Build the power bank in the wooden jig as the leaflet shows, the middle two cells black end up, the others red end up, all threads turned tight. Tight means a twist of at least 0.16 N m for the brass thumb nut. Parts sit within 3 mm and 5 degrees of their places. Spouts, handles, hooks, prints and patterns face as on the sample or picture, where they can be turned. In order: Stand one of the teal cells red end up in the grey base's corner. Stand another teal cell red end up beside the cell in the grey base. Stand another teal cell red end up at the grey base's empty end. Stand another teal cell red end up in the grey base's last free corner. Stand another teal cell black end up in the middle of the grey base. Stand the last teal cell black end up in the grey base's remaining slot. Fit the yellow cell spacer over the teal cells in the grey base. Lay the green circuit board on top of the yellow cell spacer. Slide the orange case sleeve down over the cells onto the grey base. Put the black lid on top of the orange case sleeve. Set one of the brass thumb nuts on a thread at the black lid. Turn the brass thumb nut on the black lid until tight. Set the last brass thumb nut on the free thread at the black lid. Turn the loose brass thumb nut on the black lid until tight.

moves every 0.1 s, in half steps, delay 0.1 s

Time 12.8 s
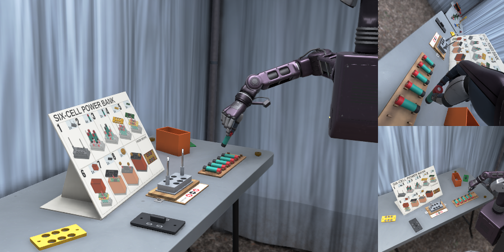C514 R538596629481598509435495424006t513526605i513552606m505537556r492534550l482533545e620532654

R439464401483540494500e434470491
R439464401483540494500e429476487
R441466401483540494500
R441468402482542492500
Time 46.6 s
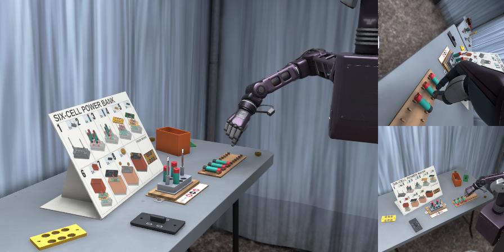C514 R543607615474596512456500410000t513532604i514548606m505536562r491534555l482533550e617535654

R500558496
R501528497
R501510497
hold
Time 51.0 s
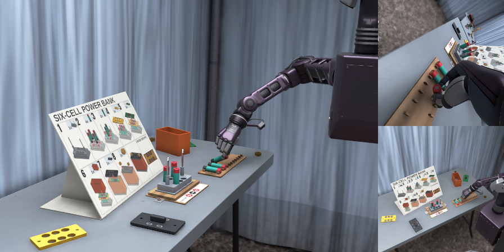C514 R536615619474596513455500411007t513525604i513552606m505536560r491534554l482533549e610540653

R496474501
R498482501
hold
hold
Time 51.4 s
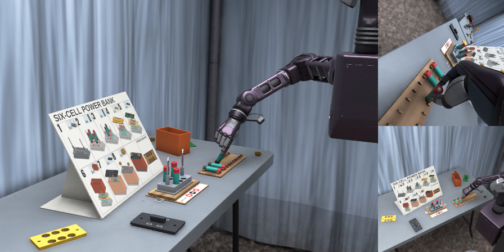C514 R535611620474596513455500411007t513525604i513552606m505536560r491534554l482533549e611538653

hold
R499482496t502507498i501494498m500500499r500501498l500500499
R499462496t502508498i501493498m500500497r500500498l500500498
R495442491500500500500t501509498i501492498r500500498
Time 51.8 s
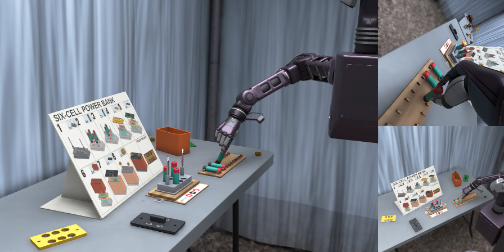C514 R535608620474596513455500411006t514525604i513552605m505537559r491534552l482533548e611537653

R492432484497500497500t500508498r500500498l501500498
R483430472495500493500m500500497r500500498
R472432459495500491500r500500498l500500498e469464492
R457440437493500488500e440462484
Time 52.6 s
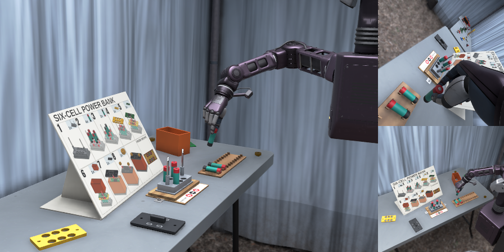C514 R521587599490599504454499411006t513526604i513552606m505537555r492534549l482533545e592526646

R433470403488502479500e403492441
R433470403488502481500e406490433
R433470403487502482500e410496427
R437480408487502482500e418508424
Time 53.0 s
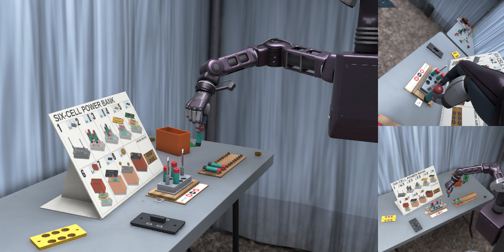C514 R510582583502600498453499412006t513526604i513552606m505538554r492535549l482534544e578525636

R441490413489500483500e423518420
R453516432492500486500e439526431
R470540454495500491500
R487550477497502497500
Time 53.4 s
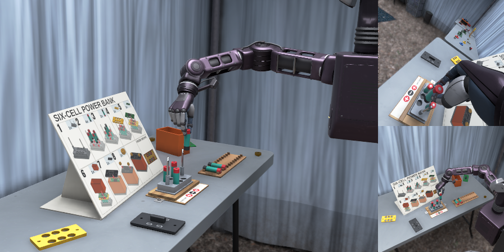C514 R500583567514599491453499412006t513526604i513552606m505538554r492535549l482534544e562529620

R496542491
R501524497
R501510497
hold
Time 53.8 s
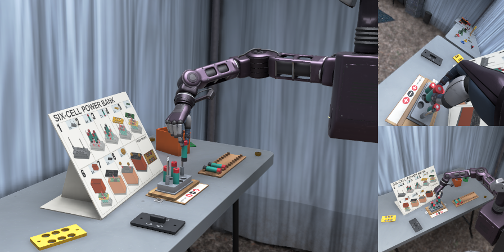C514 R499589566514598490452498412006t513526604i513552606m505538554r492535549l482534544e561533619

hold
R499514498498504501500
R500530500497506503500
R502548499499506503500
R501556497
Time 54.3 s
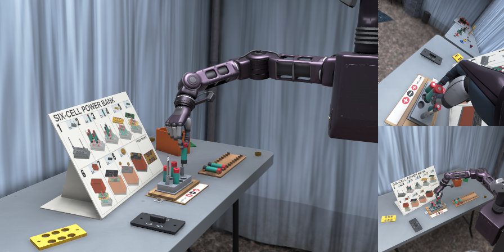C514 R499593566513598488450496414006t513526604i513552606m505538554r492535549l482534544e561537619

R501552497
R501544497500500500500e495524491
R501530497
R501524497
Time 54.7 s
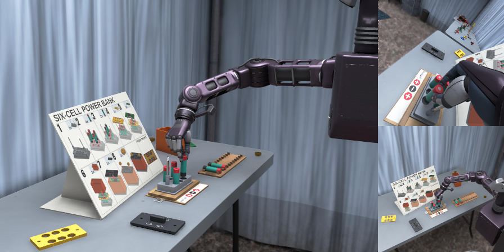C514 R499603566513598488449496414006t513526604i513552606m505538554r492535549l482534544e561542618

R501522497
R501520497
R501512497
hold
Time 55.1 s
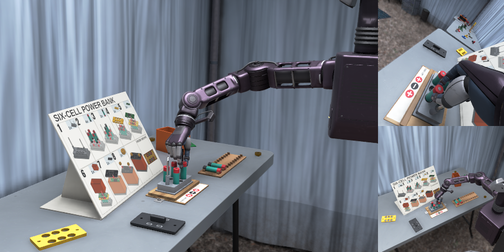C514 R499607566513598488449496414006t513526604i513552606m505538554r492535549l482534544e561544617

hold
hold
Rt500505499i501494498r500501499
R499498498t500502500i500498500r500501500
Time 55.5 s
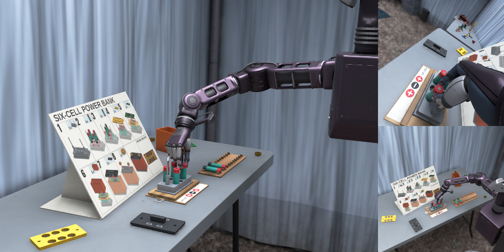C514 R499607566513598488449496414006t513526604i513552606m505538554r492535549l482534544e561544617

Rt500499500i500501500r500499500
Rt500497500i500503500r500499500
R501498497t500495500i500505500
hold
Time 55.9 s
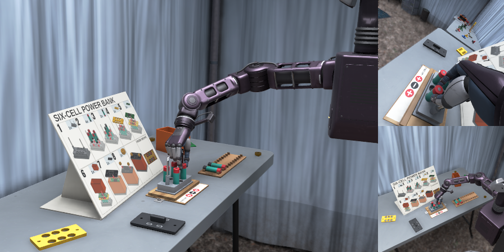C514 R499607566513598488449496414011t513522605i513555606m505538554r492534548l482534544e561544617

Rt500499500i500504500m500500502r500500503l500500501
Ri500501499l500500503
R502490499m500498504r500499503l500499502
R502472499m500500503r500499503l500500501
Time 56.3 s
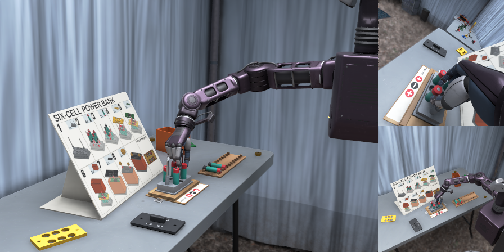C514 R499607566513598488449496414014t513521605i513558605m505537556r492534551l481534546e561544617

R507452508m500500502l501499503
R514438520m500500502
R527442543502498499500t500505500i500496500m500500504r500501503l501499503e529458542
R541456568502496499500l500500502e543466556
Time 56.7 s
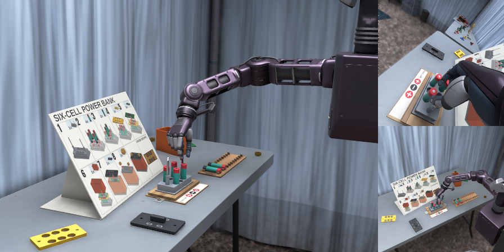C514 R500598569512599488449496414013t513521605i513558605m505536559r492533554l482533549e562540620

R555474588501496497500t500505500i500496500e557480566
R561486599501496497500t500504500i500496500e566490567
R563490602501494497500t499504500i500496500
R563492604503494497500t499504500i500495500
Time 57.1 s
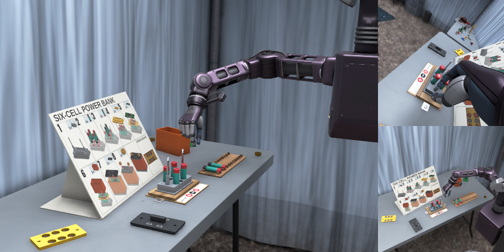C514 R510593586513599490451497413005t513527605i513553605m505537562r492534556l482533550e572535632

R561494599503494497500t500503500i501495500
R558494596t501503499i501497499r500500499
R548494580502496499500t501509497i501492497m500500498r500500498l500500498
R535494559502496499500t500503499i500497499m500499500r500500499l500500499
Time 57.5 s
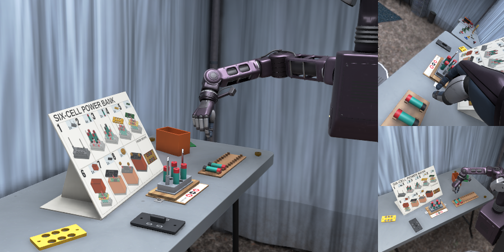C514 R522592608515598491454499411000t513533604i514546604m505537562r492534555l482533550e587535644

R522496535t500506498i500494498m500500499r500500499l500500499
Rt500504499m500500497r500500498l501500498
R505500502t501508497i502492497m500500497
Rt501500500i500500501m500500497r500500498
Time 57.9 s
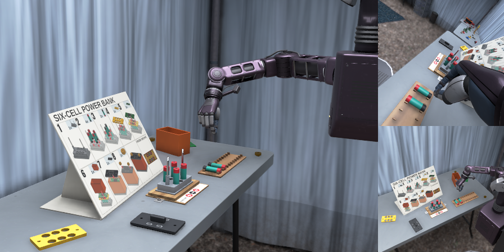C514 R525592612515598492456499410000t513535603i514544604m505537559r492534553l482533548e590536645

Rt501500500m500500497r500500498l500500498
R499498498t500501500r500500498
R492498501t499497501i499502500m500500505r500500504l500500502
R481502507
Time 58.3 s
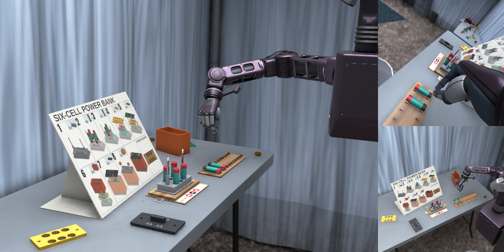C514 R525592613515598492456500410000t513534604i514545605m505536557r492534552l482533546e590536645

R471532513
R463566516l500500502e458528473
R472594511e457538471
R485598506e472548476
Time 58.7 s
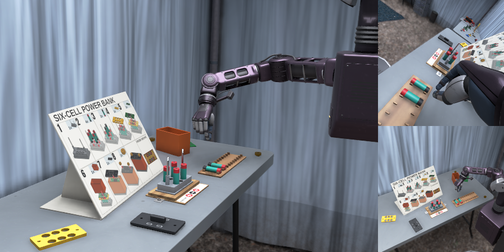C514 R519600615516598492456499410000t512532604i514547605m505537562r492534556l482533549e585539642

R497582499e487544483
R502558499e491534488
R501528497e498518494
hold
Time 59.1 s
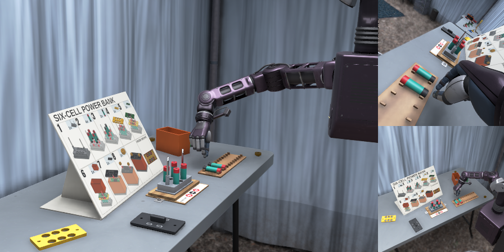C514 R518614616516598492456499410000t512532604i514547605m505537562r492534556l482533550e580548638

R501500497
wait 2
R502512499
R502526499
R507526497
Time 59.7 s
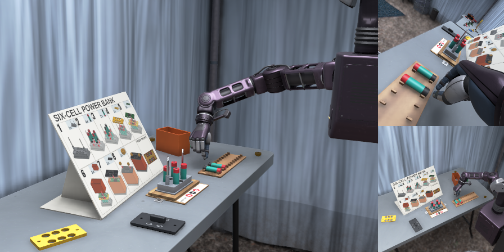C514 R518615616515598492456500410000t512532604i514547605m505537562r492534556l482533550e580548638

R514516492
R522506490
R521502488t500493500i499507500
R514498491t500488500i499512500
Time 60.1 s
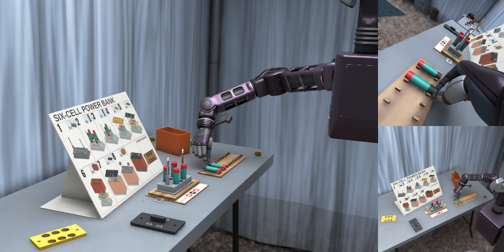C514 R521619615515598492456500410000t512531604i514547605m505537562r492534556l482533550e583550639

hold
R501498497
hold
hold
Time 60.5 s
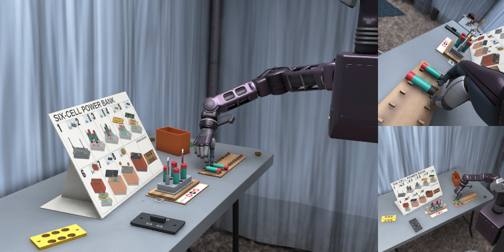C514 R522619614515598492456500410015t512520604i513559605m505537562r492534556l482533550e583550640

hold
R507504495
R512508491
R515510490
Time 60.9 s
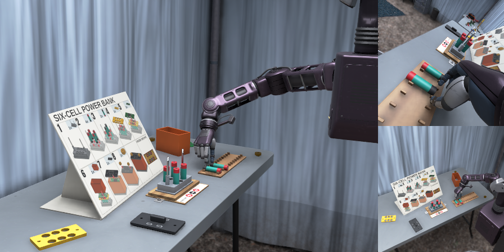C514 R523620614515598492456500410015t512520604i513559605m505537562r492534556l482533550e584550640

R515508490
R511506494
hold
hold
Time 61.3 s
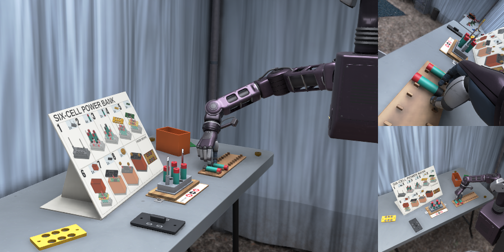C514 R525621613515598492456500410015t512520604i513559605m505537562r492534556l482533550e585551641

Rt500505500i500496500
hold
Rt500505500
Rt500504500i500496500
Ri500496500
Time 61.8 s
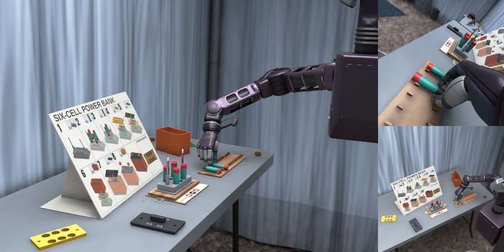C514 R525621613515598492456500410009t513524604i513556605m505537562r492534556l482533550e585551641

Rt500504500i500496500
Rt500501500i500499500
Rt500502499i500499499m500500499r500500498l500500499
Rm500500498
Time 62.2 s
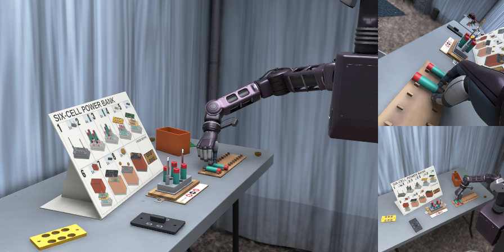C514 R525621613515598492456500410007t513525605i513554606m505537562r492534556l482533550e585551641

Rt500504499i500497499l500500498
Rr500500499
Rm500500499
hold
hold
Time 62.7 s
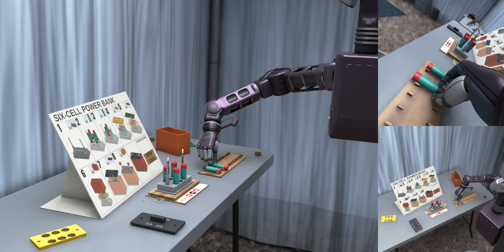C514 R525622613515598492456500410007t513526604i513553605m505537560r492534554l482533548e585551641

R501488497r500500499
R503476497
R503468497e503474507
R505466496e505474509
R505466496
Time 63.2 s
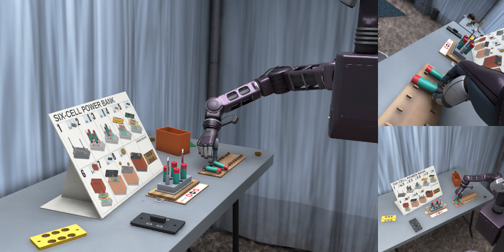C514 R525617613515599492456500410007t513526604i513553605m505537560r492534553l482533548e586547642

R505468496
R505468496
R505472496
R505480496
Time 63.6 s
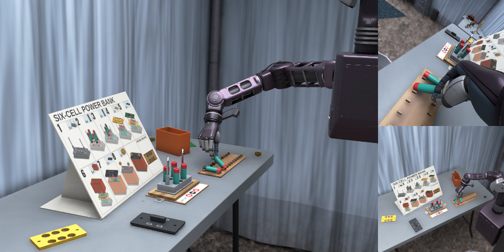C514 R526612613515599492456500410007t513526604i513553605m505537560r492534553l482533548e588544644

hold
hold
hold
R497484493502504499500t500505499i501495499
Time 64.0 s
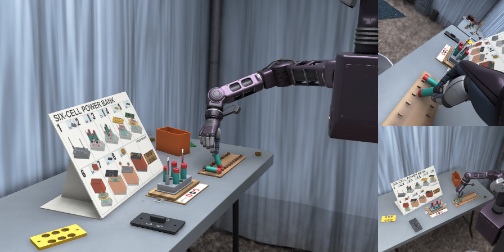C514 R526610612515598492456500410007t513526604i513553605m505537560r492534553l482533548e588543644

R492468484503508501500m500500499r500500499l500501499
R476452466507516506500m500500498
R464444450510526509500
R454440436512534510500t501505499r500501499
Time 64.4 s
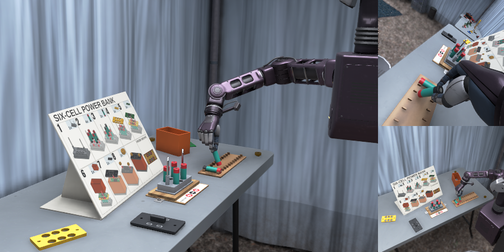C514 R524605610514599493451501413006t512526604i513553605m505537559r492534552l482534547e589540645

R452440430512536510500e471426481
R452440430512536510500
R451440433514536510500
R451440433514538510500e455414449
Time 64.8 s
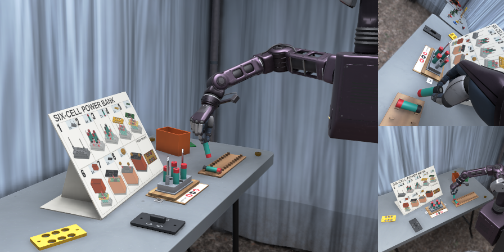C514 R514593596506600500431504428006t513526605i513553605m505537558r492535551l482534547e581523639

R453442432512538510500e455424442
R452440430513538512500e456440442
R452442430513538512500e456448435
R451444433513538512500e454450425
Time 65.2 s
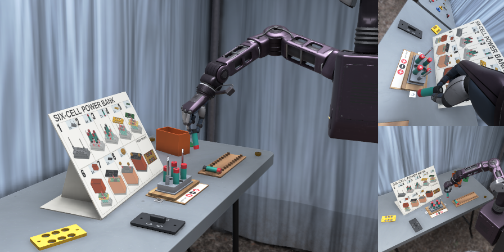C514 R504582584500600509415504447006t513526605i513553605m505537558r492535551l482534547e573511628

R448448432513538512500e453452415
R450462431512538510500e450472414
R453484432512536510500e449502423
R460514445510530509500e450538442
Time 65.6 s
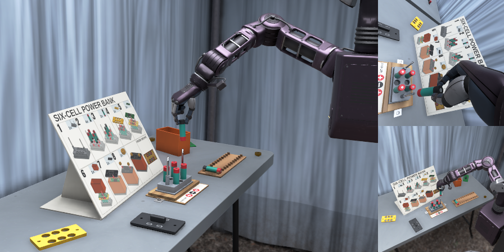C514 R495573572496598518405502470006t513526605i513553605m505537558r492535551l482534547e564505612

R470540460507522508500e456554459
R483558477504514505500e467566481
R492564484e475564490
R499560492
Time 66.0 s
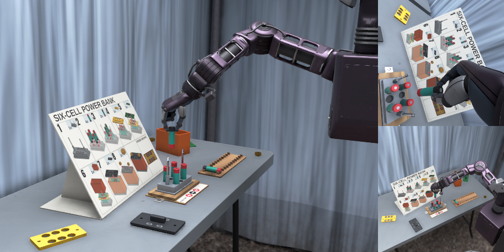C514 R489581565495597523401499483006t513526605i513553605m505537558r492535551l482534547e557516606

R500548496
R501526497
hold
hold
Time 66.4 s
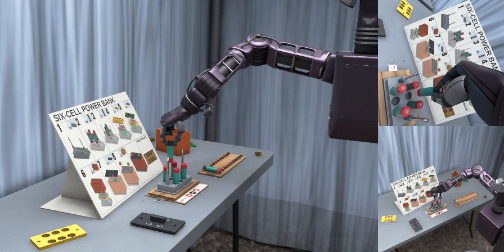C514 R489589564494597523401498483006t513526605i513553605m505537558r492535551l482534547e556521606

hold
hold
R503514497507502502500
R503530497514502503500e491522486
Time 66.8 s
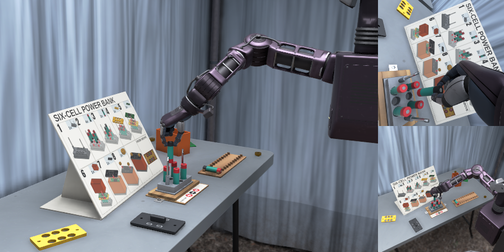C514 R489589564494597523401498483006t513526605i513553605m505537558r492535551l482534547e556521606

R502548495e488548490
R501554497
R502552499
R502540499
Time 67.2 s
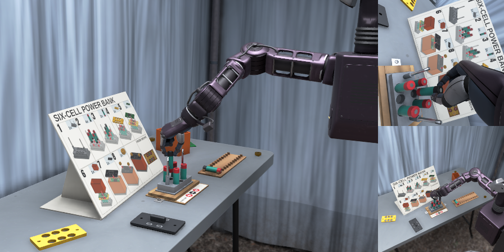C514 R489598564493596529401498484006t513526605i513553605m505537558r492535551l482534547e554528604

R501530497
R501524497
R501522497
R502518499
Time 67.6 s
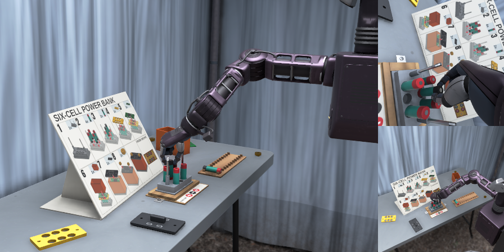C514 R489605564493596529401498484006t513526605i513553605m505537558r492535551l482534547e553534604

R502512499
hold
R501500497
hold
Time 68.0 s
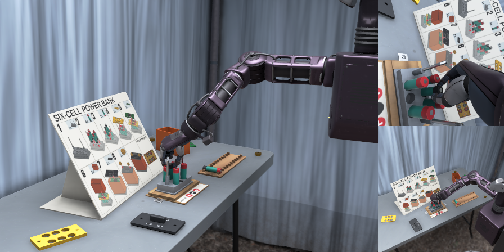C514 R489607564493596529401498484006t513526605i513553605m505537558r492535551l482534547e553535603

hold
R501496497t500503499i500498499
Rt501500500i500499500
Rt500498500i500502500
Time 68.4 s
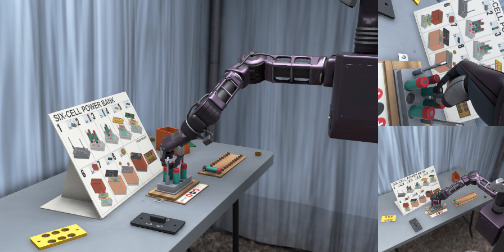C514 R489606564493596529401498484007t513526605i513554605m505537558r492535551l482534547e553535603

Rt500496500i500504500
hold
R502498499t500497500i500502500m500500501r500500501l500500501
Rt500498500m500500502r500500502
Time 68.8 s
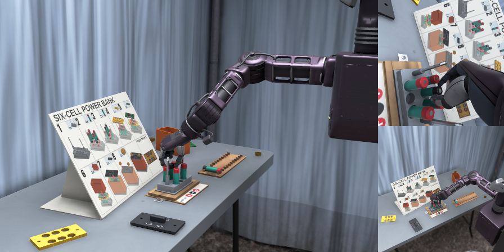C514 R489606564493596529401498484013t513522605i513557605m505537559r492535552l482534547e553535603

R502488499r500499503
R501470497m500500502l500500501
R503448501500498500500m500500502l500500501
R507432506499494498500r500500501l501499502e512450519
R514428520496488495500m500500502e522440536
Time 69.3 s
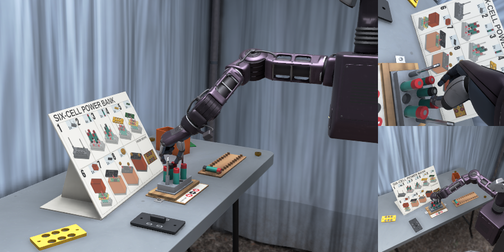C514 R489600565493596529401498483013t513521605i513557605m505537561r492534554l482534549e554529606

R522434535491478493500e535450559
R529456549488470490500e546470577
R535484557485464489500e552488581
R536510561484462487500t500505500i500496500
